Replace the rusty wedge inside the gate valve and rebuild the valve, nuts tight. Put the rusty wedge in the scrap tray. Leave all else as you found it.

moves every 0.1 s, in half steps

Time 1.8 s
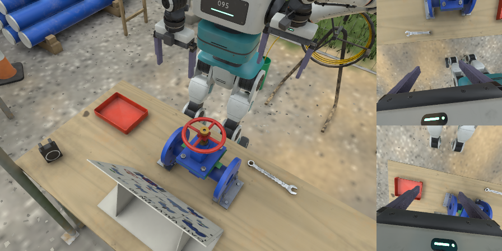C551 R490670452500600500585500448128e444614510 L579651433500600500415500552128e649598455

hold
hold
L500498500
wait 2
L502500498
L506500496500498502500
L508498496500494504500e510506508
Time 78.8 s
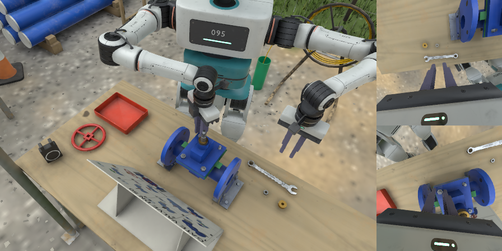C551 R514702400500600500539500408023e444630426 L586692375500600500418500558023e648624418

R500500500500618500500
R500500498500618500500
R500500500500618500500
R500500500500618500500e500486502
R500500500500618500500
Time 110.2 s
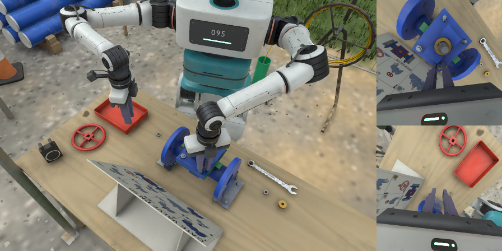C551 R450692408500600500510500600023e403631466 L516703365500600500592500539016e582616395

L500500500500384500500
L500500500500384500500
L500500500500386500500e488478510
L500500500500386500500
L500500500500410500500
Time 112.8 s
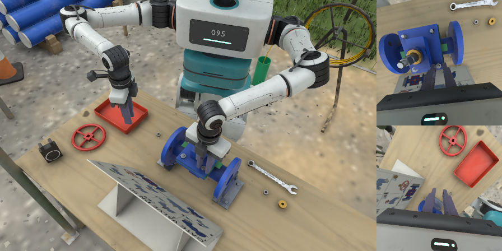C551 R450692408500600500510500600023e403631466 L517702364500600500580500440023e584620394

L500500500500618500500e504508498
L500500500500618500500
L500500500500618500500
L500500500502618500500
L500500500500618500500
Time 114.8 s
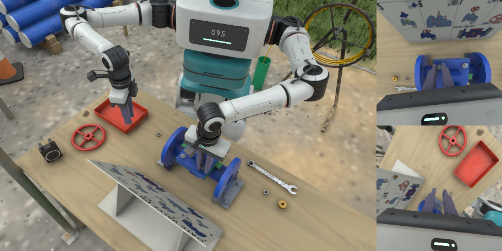C551 R450692408500600500510500600023e403631466 L516704365500600500413500549016e586629392

L500500500500492500500
L500500500500450500500
L500498500500406500500e498486502
L500498500500386500500
L500498500500384500500
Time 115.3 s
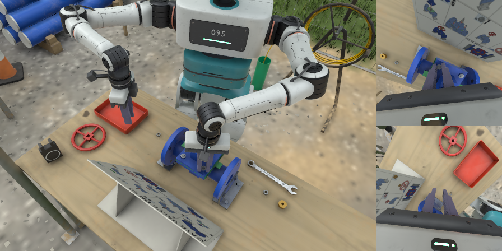C551 R450692408500600500510500600023e403631466 L516704365500600500400500493016e586627392

L502498500500382500500
L502498500500382500500
L502498500500382500500
L502498500500382500500e494484502
L502498500500382500500
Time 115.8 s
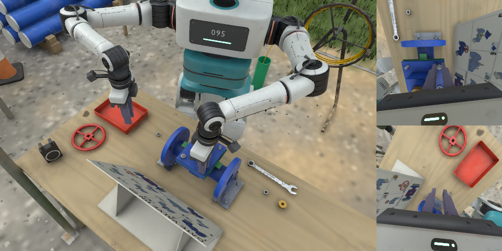C551 R450692408500600500510500600023e403631466 L516704365500600500462500407016e586624392

L502498500500382500500
L502498500500382500500
L502498500500382500500
L502498500500382498500e490484504
L502500500500382500500
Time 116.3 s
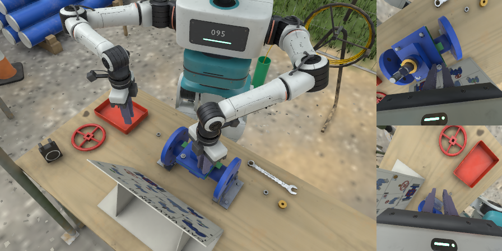C551 R450692408500600500510500600023e403631466 L516704365500600500558500419016e585621393

L502498500500382500500
L502498500500382500500e490482504
L502498500500382500500
L502498500500382500500
L500498500500382500500
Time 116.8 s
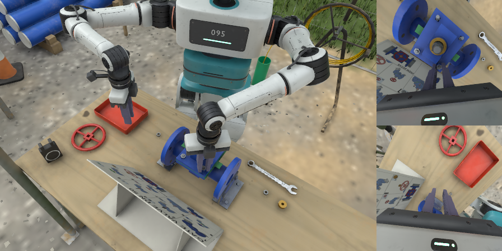C551 R450692408500600500510500600023e403631466 L516703365500600500596500528016e583617395

L500498500502390500500e488480508
L500498500502432500500
L500498500500476498500
hold
L500500500500500500500
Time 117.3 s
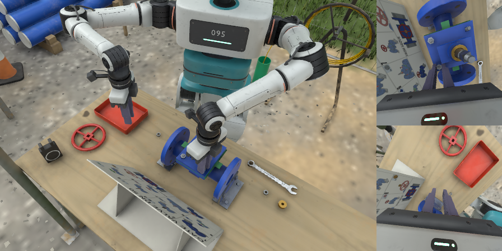C551 R450692408500600500510500600023e403631466 L516703365500600500569500572016e581614396

hold
hold
L500500500500500500510
L500500500500500500507
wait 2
L500498500500504500500
L502492498500520500500
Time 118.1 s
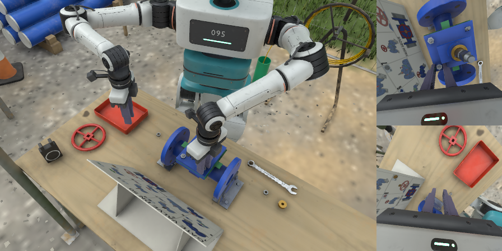C551 R450692408500600500510500600023e403631466 L516703365500600500570500572023e581614396

L502486496500542500500
L502490496500572500500
L500498500500598500500
L500502500500610500500
L500500500500614500500
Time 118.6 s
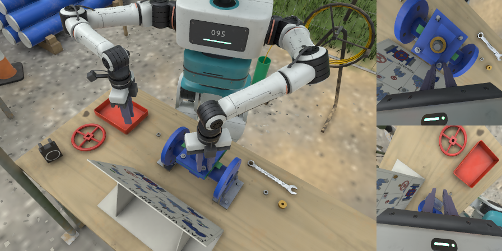C551 R450692408500600500510500600023e403631466 L517701364500600500600500507023e583617394

L500500500500614500500
L500500500500614500500
L500500500500614500500e504508498
L500500500500614500500
L500500500500614500500
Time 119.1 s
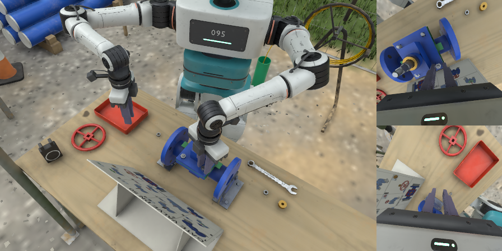C551 R450692408500600500510500600023e403631466 L517701364500600500553500415023e585620393

L500500500500614500500
L500500500500614500500
L500500500500612500500
L500500500500612500500
L500500500500614500500
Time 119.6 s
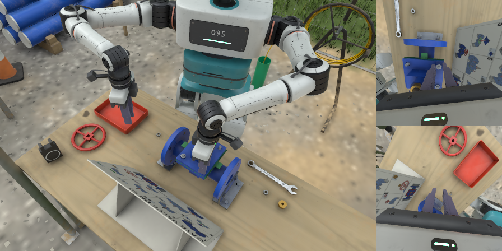C551 R450692408500600500510500600023e403631466 L517701364500600500451500413023e586624392

L500500500500614500500e498504498
L500500500500614500500
L500500500500614500500
L500502502500608500500
L500508502500580500500
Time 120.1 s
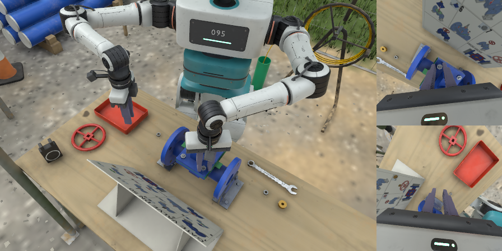C551 R450692408500600500510500600023e403631466 L517701364500600500400500491023e587627392

L498514504500550498500
L498510502500524498500
L500504500500508500477
L500500500
hold
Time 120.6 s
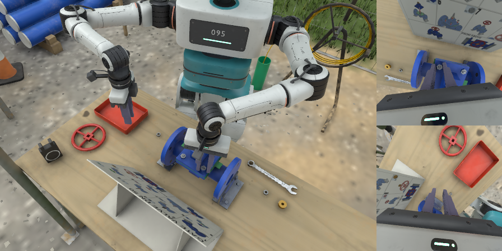C551 R450692408500600500510500600023e403631466 L517703365500600500403500524023e586628392

hold
hold
hold
L502500500500492500500
L502500500500450500500
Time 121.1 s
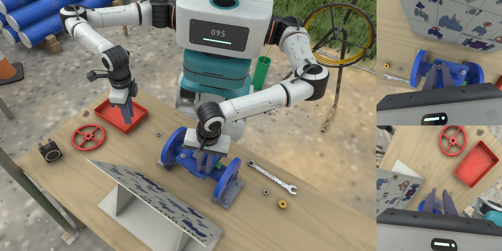C551 R450692408500600500510500600023e403631466 L516703365500600500402500522016e586628392

L500500500500408500500
L500500500500390500500e496486502
L500500500500386500500
L502500500500386500500
L502500500500386500500
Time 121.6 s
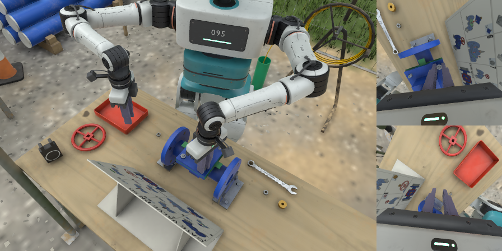C551 R450692408500600500510500600023e403631466 L516703365500600500428500431016e586626392

L502500500500384500500
L500500500500384500500
L500500500500386500500e496482504
L500500500500386500500
L502500500500386500500
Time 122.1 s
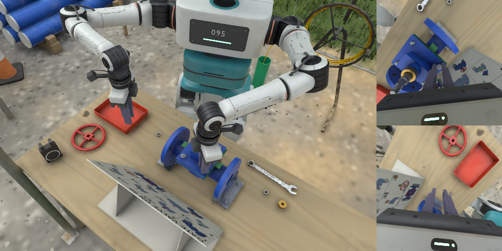C551 R450692408500600500510500600023e403631466 L516703365500600500538500408016e585622393

L502500500500384500500
L502500500500384500500
L500500500500386500500
L500500500500386500500
L500500500500386500500e492480506
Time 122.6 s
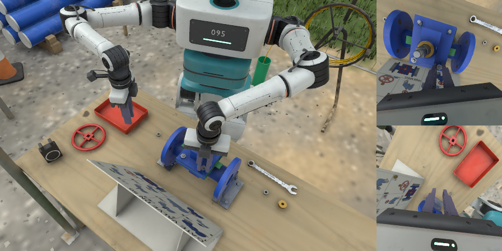C551 R450692408500600500510500600023e403631466 L516703365500600500600500491016e584619394

L502500500500386500500
L502500500500384500500
L502500500500384500500
L500500500500394500500
L500500500500434500500
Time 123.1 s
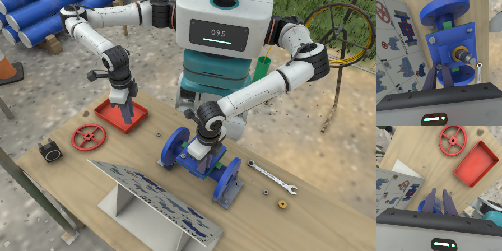C551 R450692408500600500510500600023e403631466 L517703365500600500560500580016e582615395

L500500500500476500500
L500496500
L500494500
hold
L500498500
hold
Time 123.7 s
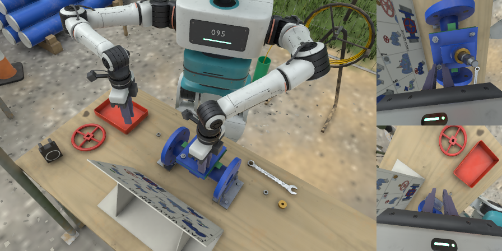C551 R450692408500600500510500600023e403631466 L517702365500600500557500582016e582614396

hold
R528502482 L504480490
R557504459500502502500 L512462478
R577504443 L533460459
R585504437500500500500 L555470457
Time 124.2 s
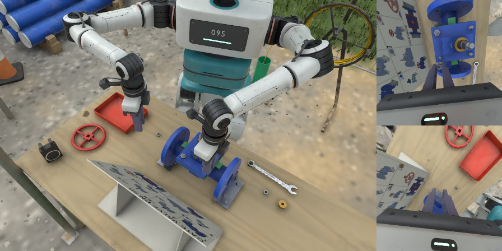C551 R463693398500600500510500599023e409630455 L521695359500600500557501582016e584612396

R589504435 L581478465
R591506433 L602492478e578482507
R593506432 L600522484e576498505
R589506437 L588552489e564520499
R579512447 L578576489e552532497
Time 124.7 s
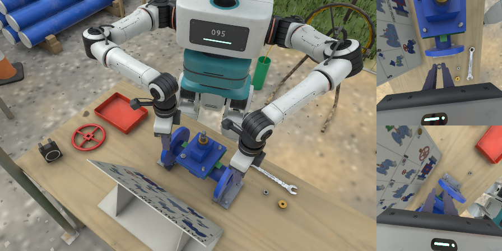C551 R488695381500600501510499599023e431630433 L546701353500600500557500582016e603612397

R567518463 L570586489
R554524481 L568588489e544550495
R540526493 L568588489e546556497
R522516498 L568588491e540554499
L564586491e532556499
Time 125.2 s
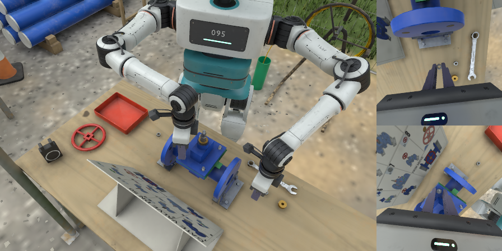C551 R499700377500600500510500599023e442633426 L563723351500600500557500582016e615625396

R500500500 L544582493e522558500
L522574496e508552498
L508556498e496534496
L502538498
L500520500
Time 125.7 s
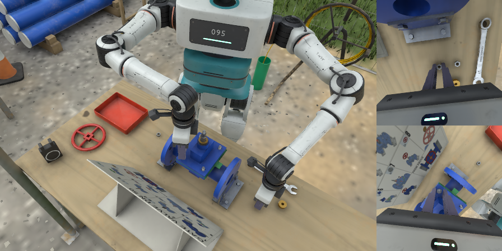C551 R499700377500600500510500599023e442632426 L570742350500600500557500582016e617637395

hold
hold
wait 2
R500508500 L500500500500500500516
R500516500500498500500
R500520500
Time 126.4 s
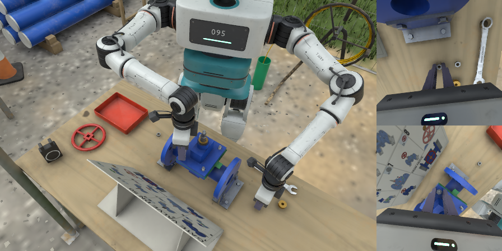C551 R499702377500600500509500600023e442633426 L570742350500600500557501582024e617637395

R502518500500498500500
R502510500500498500500
R502502500500498500477
R500500500
hold
hold
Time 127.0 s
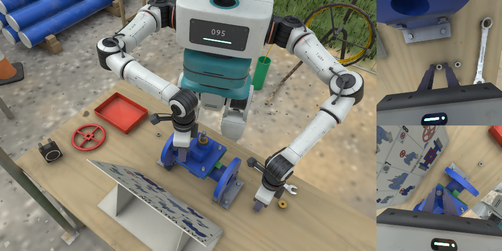C551 R499704377500600500508500600023e442635426 L570742350500600500557500582032e617637395

hold
hold
R500500500500492500500
R502500500500454500500
R502500500500410500500 L500494500
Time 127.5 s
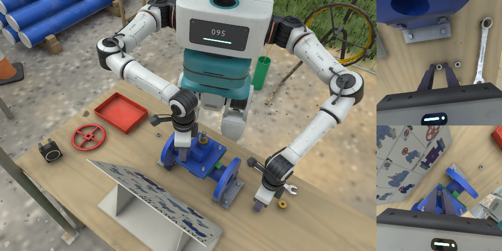C551 R499704377500600500502500600016e442635426 L570742350500600500557500582032e617637395

R502500500500390500500 L500470500500504500500
R502500502500386500500 L502442504500512500504
R502500502500386500500 L506420512502542500500
R502500502500386500500 L514412522502574500500
R502500504500388500500 L518416528500592500500
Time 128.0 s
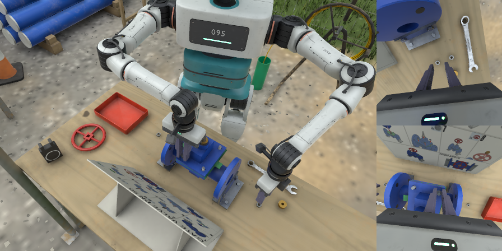C551 R499704376500600500415500553016e442635426 L571728351500600500574500567036e624629398

R500500504500388500500 L518424530500600500500
R500500504502386500500 L518430530500602498500e534470525
R500500504502386500500 L520430530500602498500e530468526
R498500504502388500500 L520428530502602500500
R498500504502388500500 L518428530502602500500
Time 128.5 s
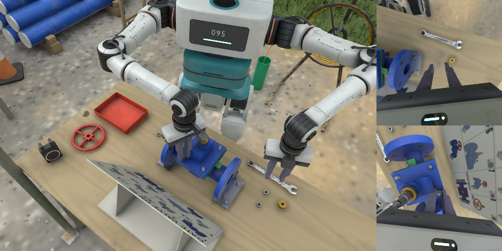C551 R499704376500600500413500451016e442636426 L576707359500600499598500479036e635621406

R498500504502388500500 L518430530502602498500
R496500504500386502500 L518430530502602498500
R496500502500386502500 L518430530502604500500
R496500502500388502500 L518430530502604500500e522484526
R496500500500388502500 L518430530500602500500e518482524
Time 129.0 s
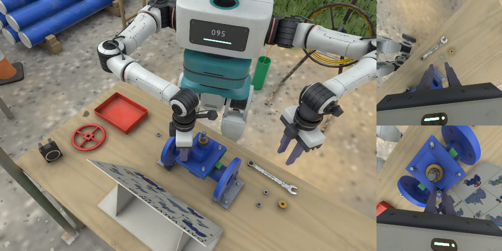C551 R500704377500600500512500401016e442637426 L582686368500600500528500404036e642618414

R496500500500386502500 L518430530500600500500
R496500500500388502500 L518434528502596498500
R496500498500388502500 L516442524502586498500
R496500498500388502500 L508466514502552500500
R496500498500388500500 L502490504
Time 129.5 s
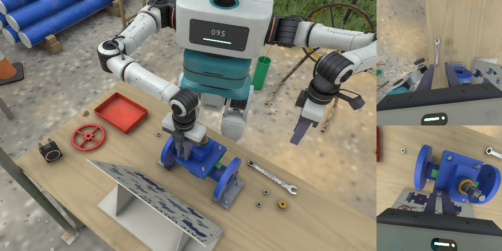C551 R499704377500600500588500453016e442637426 L586670375500600499454499411036e646616418

R498500498500386500500
R498500498500394500500 L498502498500500498500
R500500498498434500500
L500500500
R500500498
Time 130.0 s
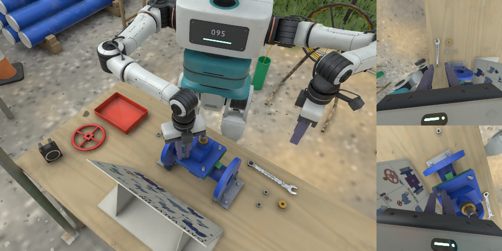C551 R499704377500600500594500533016e442637426 L586670375500600500451500413036e646616418

hold
R500500498500500500510
R500500498500500500507
hold
hold
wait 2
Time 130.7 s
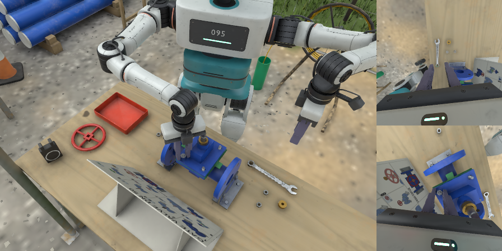C551 R499704377500600500594500533023e442637426 L586670375500600500452500412036e646616418

R502498500500504500500
R498494500500520500500
R496488502500542500500
R496492502500574500500
R498498500500602500500
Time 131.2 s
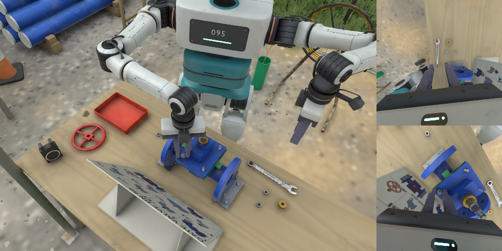C551 R499702377500600500600500501023e442637426 L586670375500600500452500412036e646616418

R498500500500614500500e500488500
R498500500500618500500
R500498500500620500500
R500500500500618500500
R500500500500618500500
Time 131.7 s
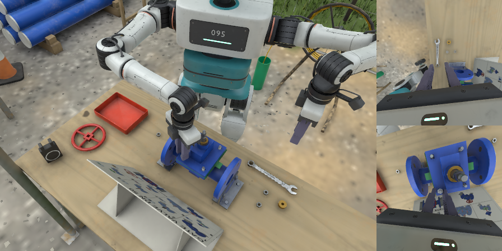C551 R498702377500600500546500411023e442635426 L586670375500600500452500412036e646616418

R500500500500618500500
R500500500500618500500
R500500500500618500500
R500500500500618500500
R500500500500618500500
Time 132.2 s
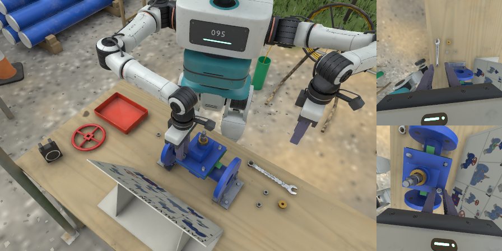C551 R498702377500600500449500414023e442634426 L586670375500600500452500412036e646616418

R500500500500618500500
R500500500500618500500
R500500500500618500500
R500500500500618500500
R500500500500618500500
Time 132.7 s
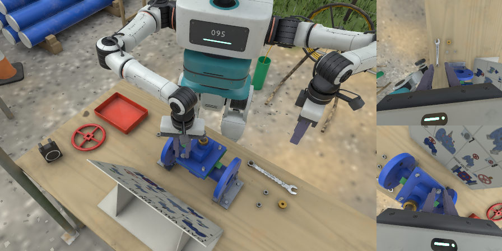C551 R498702377500600500400500508023e442634426 L586670375500600500452500413036e646616418

R500500500500618500500
R500500500500618500500
R500500500500618500500
R500500500500618500500
R500502500500614500500
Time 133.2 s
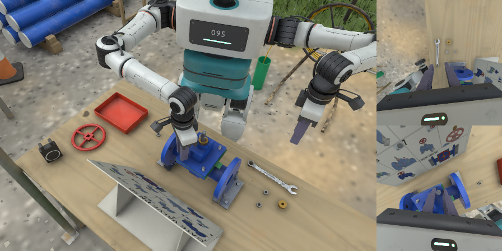C551 R498702377500600500474500597023e441633426 L586670375500600500452500412036e646616418

R502506500500584500500
R504510500500550500500
R504510500502524500500
R502504500502508500477
hold
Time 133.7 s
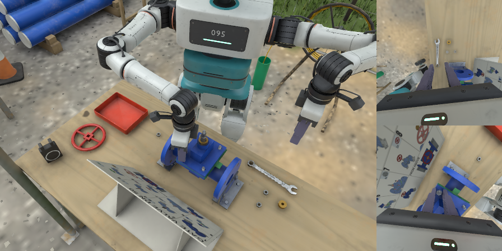C551 R499704377500600501519499598023e442634426 L586670375500600500452500412036e646616418

hold
hold
R500500502500492500500
R500500502500450500500e500496500
R500500502500408500500
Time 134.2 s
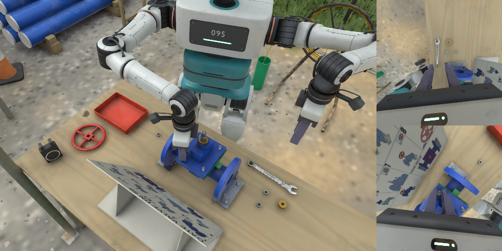C551 R499704377500600500503500600016e442633426 L586670375500600500452500413036e646616418

R500500502500388500500
R500500502500384500500
R500500504500382500500
R500500504500382500500
R500500504500384500500
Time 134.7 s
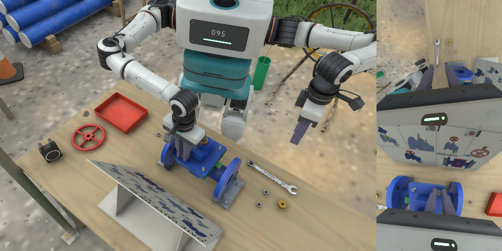C551 R499704377500600500420500560016e442634426 L586670375500600500452500412036e646616418

R500500504500384500500
R500500504500382500500
R498500504502382500500
R498500504502384500500
R498500504502384500500
